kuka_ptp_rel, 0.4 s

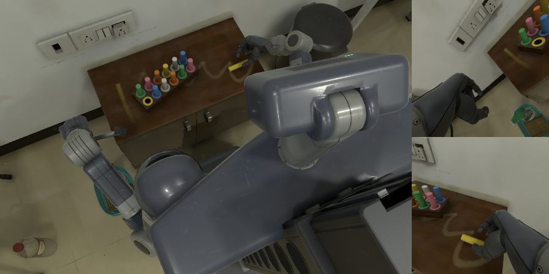R joints 30 11 -7 89 41 -75 -17, 490 -222 442, -2 50 -86, 100 4 0, 17, tips 15 24 125, 15 69 126, 7 43 74, -10 40 66, -21 39 60. L joints 100 20 -73 119 25 -85 -19, 393 382 529, 0 17 -98, -100 0 0, 17, tips 15 -24 124, 15 -69 125, 7 -43 74, -10 -40 66, -21 -39 60. Torso joints 222. Base. Camera -32 219 1479, 28 -17 -95, -43 -90 4

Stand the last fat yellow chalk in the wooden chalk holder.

R: PTP_REL {A1 -0.09, A2 -0.32, A3 0.04, A4 -1.50, A5 0.27, A6 1.39, A7 -1.20}
R: GRIP(16.0)
R: SET_thumb({thumb_x -0.1, thumb_y 1.1, thumb_z 0.0})
L: PTP_REL {A1 0.06, A2 0.06, A3 -0.02, A4 -0.07, A5 0.07, A6 0.06, A7 -0.03}
L: GRIP(17.0)
